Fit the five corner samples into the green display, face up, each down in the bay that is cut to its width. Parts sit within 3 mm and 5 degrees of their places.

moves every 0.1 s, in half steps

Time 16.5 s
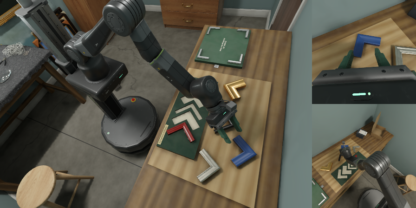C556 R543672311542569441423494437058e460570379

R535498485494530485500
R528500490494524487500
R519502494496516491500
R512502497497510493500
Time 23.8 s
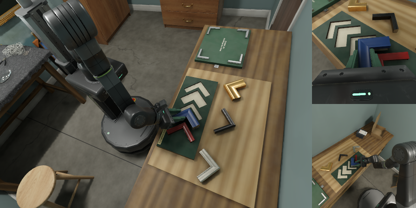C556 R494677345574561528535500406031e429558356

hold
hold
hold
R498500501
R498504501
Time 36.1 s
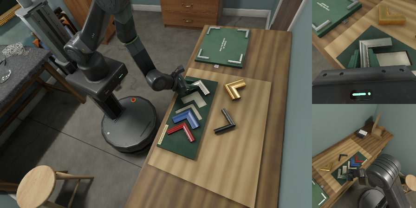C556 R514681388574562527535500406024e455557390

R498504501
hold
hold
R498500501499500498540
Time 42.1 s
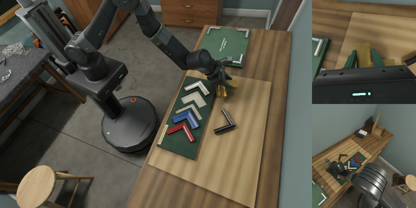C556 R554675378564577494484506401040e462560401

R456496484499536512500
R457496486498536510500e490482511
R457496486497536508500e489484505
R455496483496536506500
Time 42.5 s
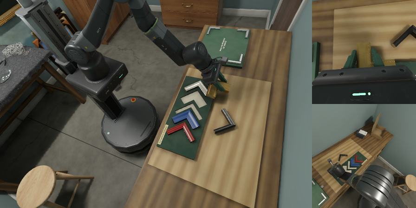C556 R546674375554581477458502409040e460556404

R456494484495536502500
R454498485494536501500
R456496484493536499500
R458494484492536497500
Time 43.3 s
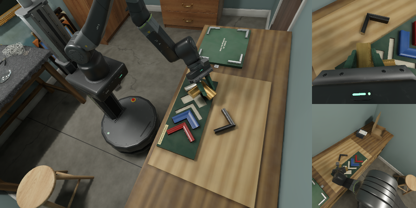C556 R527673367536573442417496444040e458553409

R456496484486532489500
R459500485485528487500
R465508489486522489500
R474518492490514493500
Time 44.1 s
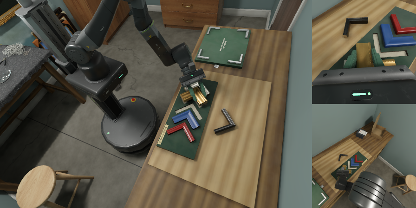C556 R518678364528562427406500465040e463559410

hold
hold
R498500501
R498504501
R498506501
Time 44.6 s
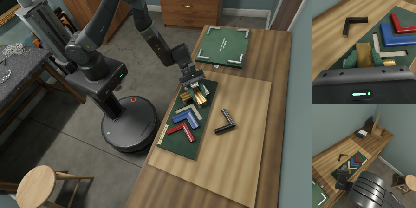C556 R518678364528562427406500465040e464559410

R497508499
R497508499
R498508501
R498506501
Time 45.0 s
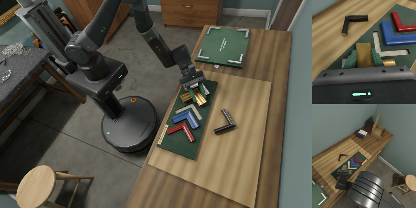C556 R518680364528562427406500465040e465561410

R497506499
R497504499
hold
hold
R498498501500500500510
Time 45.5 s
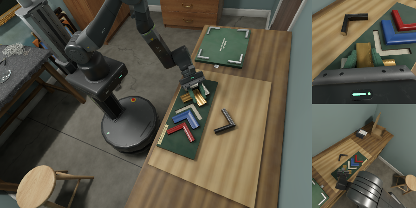C556 R518682364528562427406500465040e466562410

R498498501500502500507
hold
hold
R497498499
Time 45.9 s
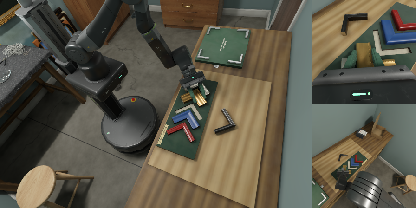C556 R518682364527562427406500465040e466562410

hold
hold
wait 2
R497492499
R497482499
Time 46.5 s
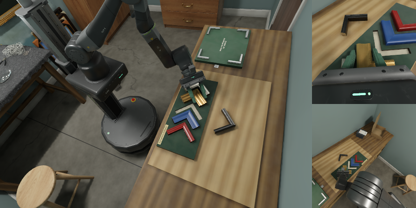C556 R518681364527562427406500465047e465562410

R498470501
R501464497
R518464481
R538468462500504500500
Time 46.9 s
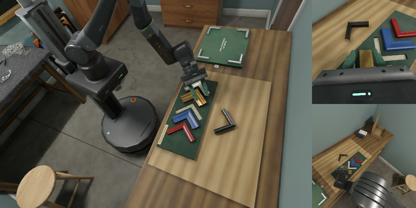C556 R521673361527562427406500466047e462557410

R555478445500506500500
R564486437500506500500
R565490434500506500500
R564494437500506500500
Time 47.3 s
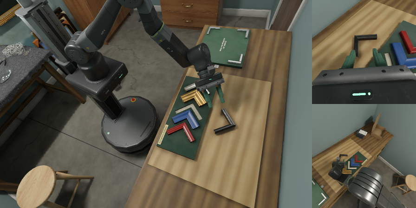C556 R535671347523563426404499470047e465563406

R557498445500506500500
R544500457
R531504471499502498500
R518506481
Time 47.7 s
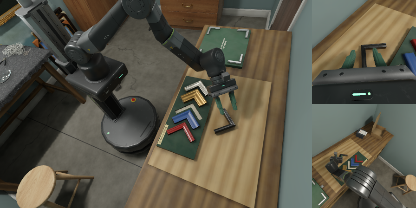C556 R544672339521563425404500473047e470571402

R509502490
hold
hold
hold
R499508492500500500495
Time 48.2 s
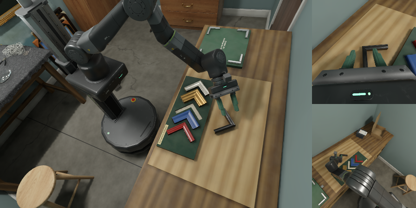C556 R545672338521563425404500473047e470572402

R502518484
R504528483
R501532488
R499532494
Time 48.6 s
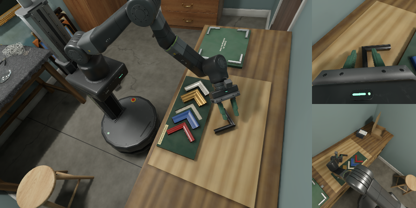C556 R546678335521563425404499473042e472577399

R499528498
R498520501
R496512500
R496506500
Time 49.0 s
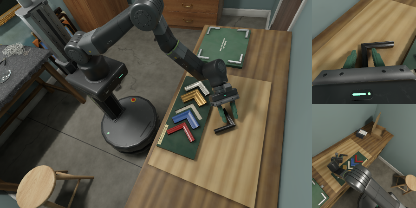C556 R546683334521563425404500473042e474581398

hold
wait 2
R498498501500500500460
R498498501500500500460
R498498501500500500460
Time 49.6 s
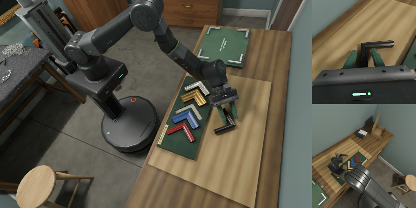C556 R546684335521563425404499473036e474581398

hold
R497498499499500498475
hold
R497492499
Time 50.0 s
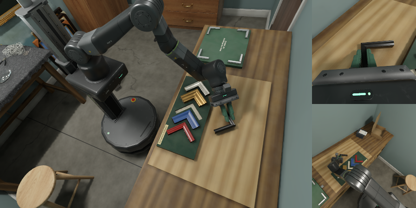C556 R546683335521562425404500473014e474581398

R497480499
R496466502501498502500
R491458504504492505500
R484462507506482508500
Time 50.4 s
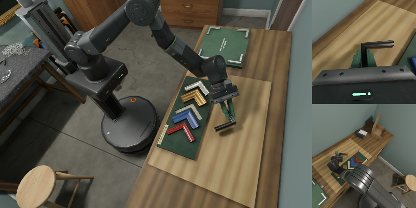C556 R545676335523564427405498469014e472576399

R476476510509474511500
R473486512510470513500
R471490513511470515500
R472492515510468513500
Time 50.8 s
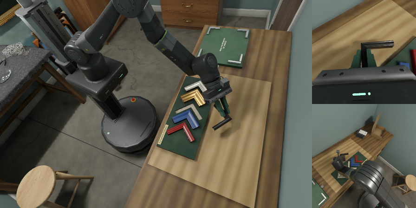C556 R540674338531572438415492448014e465566397

R472492515509468511500
R472494515509468511500
R472494515508466509500
R470494515510466507500
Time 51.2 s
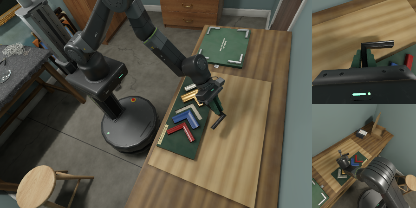C556 R534673341539578452432490427014e458558394

R470494515509466505500
R468496516507466506500
R469496518508464503500
R469496518507464501500
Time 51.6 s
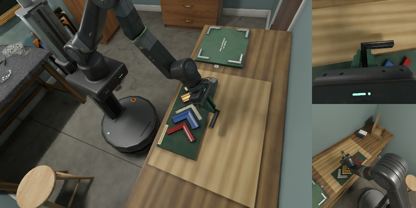C556 R527672345548582469454493412014e452552391

R466496517506466499500
R464498518505466498500
R465498520505464496500
R465498520504464494500
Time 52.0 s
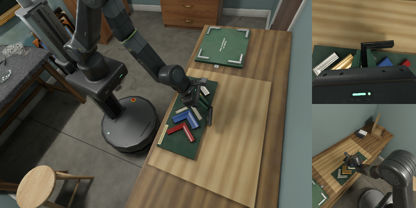C556 R520671349556582486479497402014e446549387

R465496520503466492500
R465498520504466489500
R465498520504466489500
R464498518503468488500
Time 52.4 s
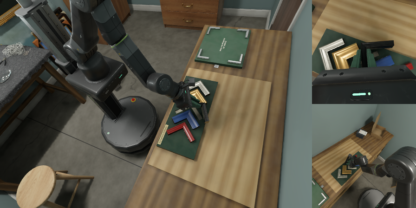C556 R513671353563578503505500400014e441547381

R464500518504468483500
R463502521503468481500
R463502521503470481500
R467506519503474481500
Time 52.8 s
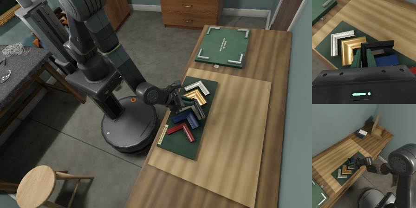C556 R505671357571568520527500404014e437549374

R472516515504480483500
R481524511504488489500
R492528506
R497522503
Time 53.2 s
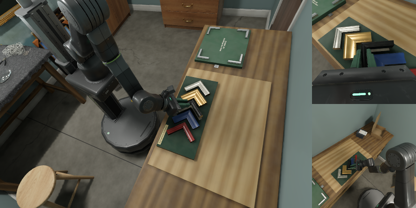C556 R502677358573563527535500406014e438555367

R499510503
R498500501500500500500
hold
hold
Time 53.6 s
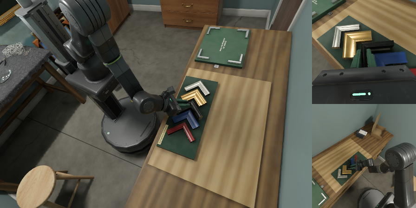C556 R502677358573563527535500406014e438556367

R499502503
R499506503
R498508501
R498508501
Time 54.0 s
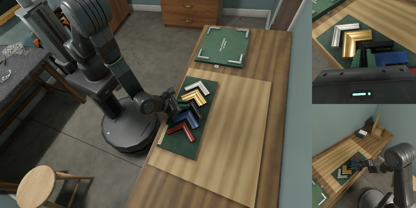C556 R502679358573563527535500406014e439557366

R498508501
R499508503
R499508503
R498506501
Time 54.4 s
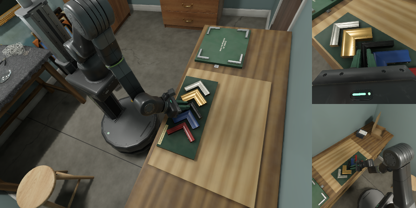C556 R502681358573563527535500406014e440558365

R500504500
hold
hold
R499498503500500500510
R498498501500500500507
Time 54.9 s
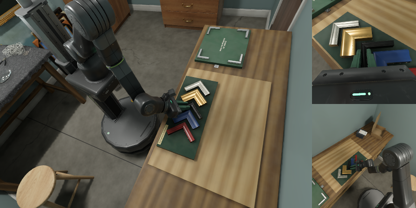C556 R502682358573563527535500406014e441559365

R498498501
hold
hold
R499492503
